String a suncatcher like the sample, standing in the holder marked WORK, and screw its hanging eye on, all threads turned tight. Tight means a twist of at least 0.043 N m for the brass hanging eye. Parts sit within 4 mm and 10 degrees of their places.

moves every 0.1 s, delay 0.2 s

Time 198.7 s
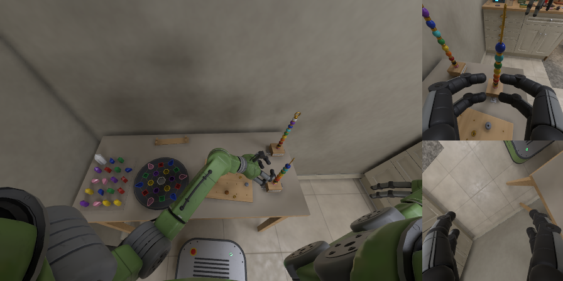C555 R660650289500600500418500557126t518426647i518574647m482574647r482426647e590602259 L556661327584553508509500400020t518518631i518482630m482482630r482518631e457630261

L483520508500520500500
L482520508500519501500
L482519508500518501500
L482519508500519501500
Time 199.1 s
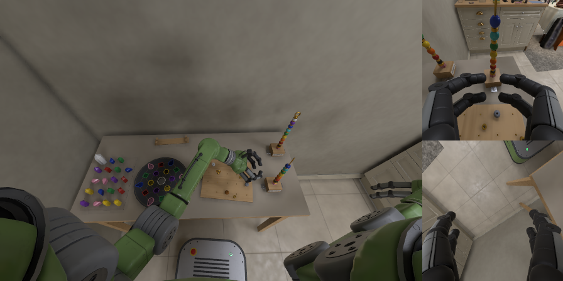C555 R660650289500600500418500557126t518426647i518574647m482574647r482426647e590602259 L548669330583553483479500402020t518518631i518482630m482482630r482518631e462629274

L482520507500519500500
L485520506500516500500
L488520504500512501500
L493520502501507501500
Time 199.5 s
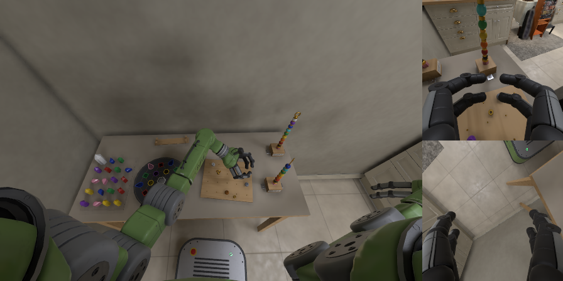C555 R660650289500600500418500557126t518426647i518574647m482574647r482426647e590602259 L542677333577552463456500410020t518518631i518482630m482482630r482518631e465626286

L496518500
L498511499
hold
hold
